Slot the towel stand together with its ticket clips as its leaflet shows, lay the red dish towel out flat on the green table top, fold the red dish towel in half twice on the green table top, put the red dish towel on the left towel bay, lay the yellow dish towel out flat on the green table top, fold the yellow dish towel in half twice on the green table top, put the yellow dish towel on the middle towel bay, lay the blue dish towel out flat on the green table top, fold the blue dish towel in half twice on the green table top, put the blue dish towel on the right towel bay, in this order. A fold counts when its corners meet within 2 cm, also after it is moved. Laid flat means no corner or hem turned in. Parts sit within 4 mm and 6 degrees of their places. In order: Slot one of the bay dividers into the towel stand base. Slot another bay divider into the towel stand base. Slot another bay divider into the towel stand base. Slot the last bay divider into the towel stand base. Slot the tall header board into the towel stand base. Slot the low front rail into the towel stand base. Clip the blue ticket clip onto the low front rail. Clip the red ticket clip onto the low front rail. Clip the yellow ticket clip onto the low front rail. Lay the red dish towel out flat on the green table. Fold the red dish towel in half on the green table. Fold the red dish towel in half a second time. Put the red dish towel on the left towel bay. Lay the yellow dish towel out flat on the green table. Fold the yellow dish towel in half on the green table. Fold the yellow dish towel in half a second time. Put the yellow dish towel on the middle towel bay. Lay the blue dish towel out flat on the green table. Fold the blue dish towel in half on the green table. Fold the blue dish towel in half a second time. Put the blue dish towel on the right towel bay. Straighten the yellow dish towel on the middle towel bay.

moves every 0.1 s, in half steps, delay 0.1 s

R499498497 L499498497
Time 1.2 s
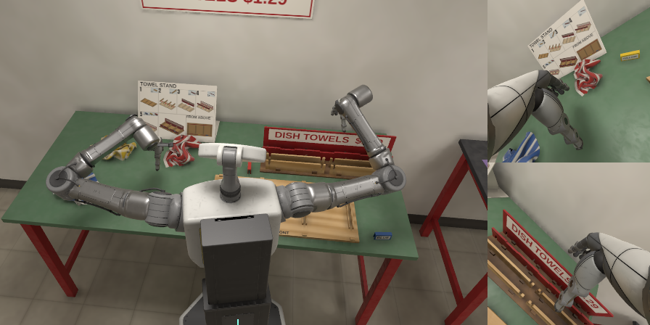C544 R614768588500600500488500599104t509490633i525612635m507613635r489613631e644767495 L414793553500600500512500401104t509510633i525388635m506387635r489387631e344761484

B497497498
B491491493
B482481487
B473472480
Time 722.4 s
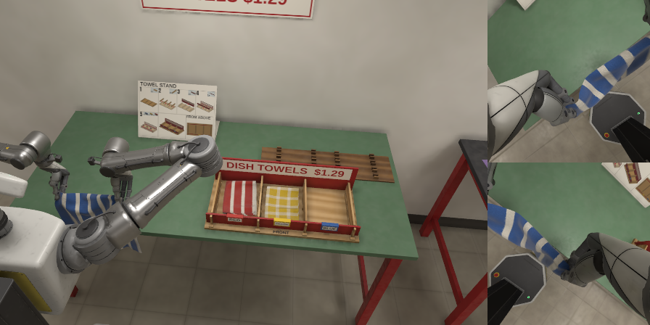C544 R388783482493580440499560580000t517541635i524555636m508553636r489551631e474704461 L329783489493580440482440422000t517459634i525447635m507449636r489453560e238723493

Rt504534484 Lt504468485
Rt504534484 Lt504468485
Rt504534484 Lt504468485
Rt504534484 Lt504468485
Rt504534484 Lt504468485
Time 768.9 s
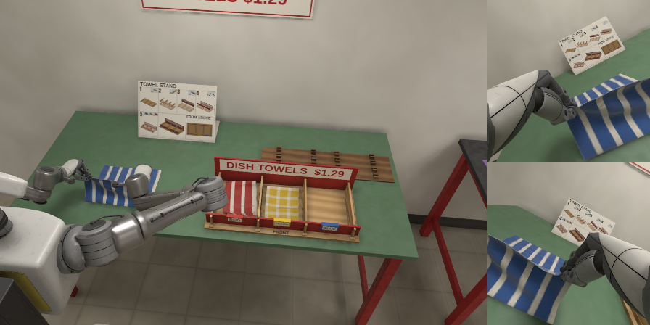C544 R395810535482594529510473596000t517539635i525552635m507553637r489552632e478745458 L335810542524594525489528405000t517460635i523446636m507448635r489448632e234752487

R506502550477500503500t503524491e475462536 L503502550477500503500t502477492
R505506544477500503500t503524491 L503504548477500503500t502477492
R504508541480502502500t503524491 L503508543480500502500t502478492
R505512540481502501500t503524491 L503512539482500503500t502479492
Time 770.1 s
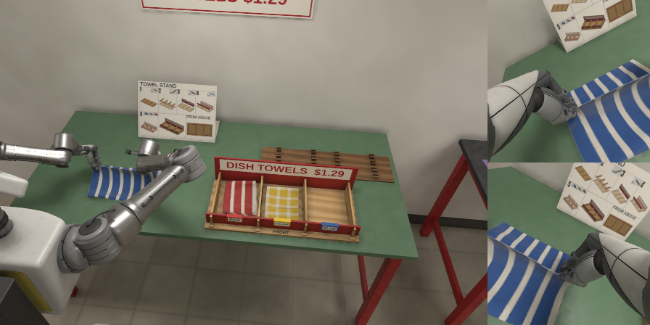C544 R397821561478597487511516598000t517540635i525552635m507553637r489552632e458730478 L336821568519597483489485402000t517459635i524446636m507448635r489448632e254737501

R503514527490502501500t503524491 L501514526489500503500t502479492
R502516520491502499500t503524491 L501514522492500502500t502479492
R502514517491500499500t503524491 L502512517492500502500t502479492
R502512517493500500500t503524491 L501512514492500502500t502485495i498511496m499504498
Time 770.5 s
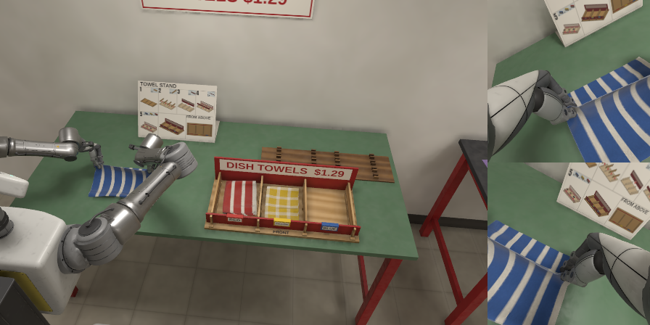C544 R397825567477595479511524596000t517540635i525552635m507553637r489552632e449730483 L336824573518595475489476404000t517459635i524446636m507448635r489448632e262737503

R501512514493500500500t503524491e459514520 L503512515493500500500t501490497i499508497m499503499
R501512514493500500500t503524491e457516519 L503514515495500501500t501490497
R503512515493500500500t503524491e459524516 L500514516495498501500t501490497
R501514514493500500500t503524491e460536514 L501514514492498502500t501490497
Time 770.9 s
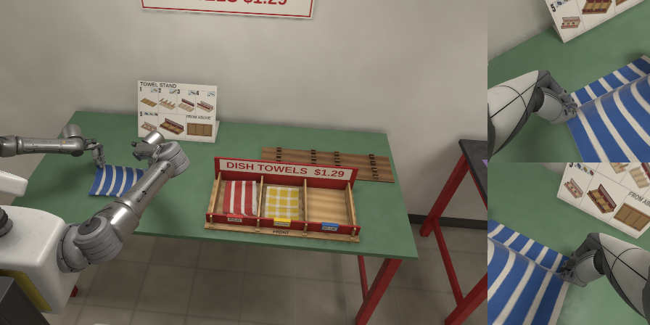C544 R398828571476593473510530595000t517540635i525552635m507553637r489552632e442732486 L337827577517593469489471405000t517459635i526446636m506448636r489448632e268739505

R500512516494500499500t503524491 L501512514492500502500t501490497
R502512513494500499500t503524491 L501510514495500501500t501489496i497508497
R501512510493500500500t503523491 L500510512495500501500t501490497
R500508507t503524491 L502506508t501490497i498508497
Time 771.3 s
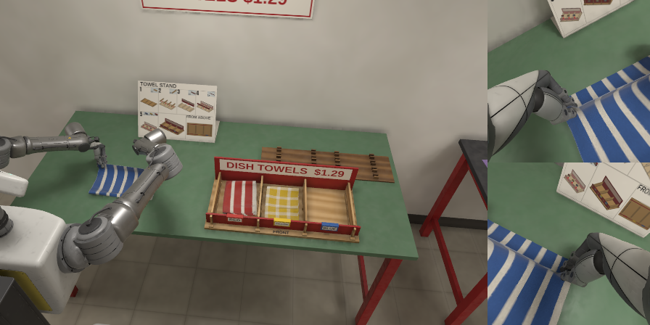C544 R398831574476591468510536593000t517540635i525552635m507553637r489552632e435738488 L337831581517592464490465407000t517459635i525446636m506448636r489448632e276743506

R501504503498500499500t503524491 L501504503497500501500t501489497
R500500500498500499500t503523491 L500502500t501489496
Rt503523491 Lt501489496
Rt503523491 Lt501489496
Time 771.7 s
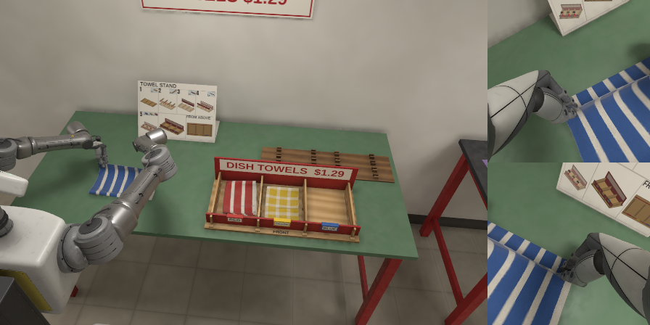C544 R398832576475590465510538592000t517540635i525552635m507553637r489552632e430742489 L337832582517591461489463408000t517459635i526447635m506448636r489448632e281745506

Rt503523491 Lt501489497
Rt503523491 Lt501489497
Rt503523491 Lt501489497
Rt503523491 L499496495t501489496
R500494496t503523491 Lt501489496
Rt503523491 Lt501489496
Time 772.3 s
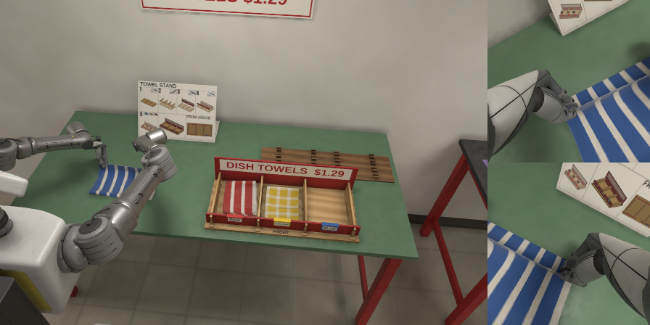C544 R398832576476591465510538592000t517540635i525552635m507553637r489552632e430742489 L337832582517591462490463408000t517460635i526447635m506448636r489448632e281745506

Rt503523491 L500496496t501489497
Rt503523491 Lt501489497
Rt503523491 Lt501489497
Rt503523491 Lt501489497
R499496495502502501500t500511496i499501500m500504499r499510502 Lt499499499i500495501m501491501r499490502
R500496496t496484501i503529505m500528502r499526503 Lt496521501i501472504m501469503r499473503
